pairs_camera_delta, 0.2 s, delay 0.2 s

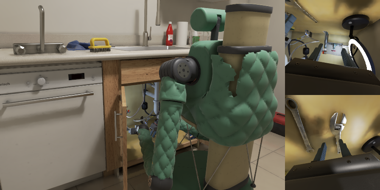R 80 361 1821, -38 87 30, -65 -2 -76, 41. L -69 291 1664, -35 20 92, -94 -1 -35, 60. Base. Camera 906, 1 -96 -28

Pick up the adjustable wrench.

R: position x=-45 y=-3 z=-2 rotation rx=-6.1 ry=+8.7 rz=-21.4 grip=+3 | L: position x=+0 y=+0 z=+0 rotation rx=+0.0 ry=+0.0 rz=+0.1 | base forward=+0 left=+0 turn_left=+0.0
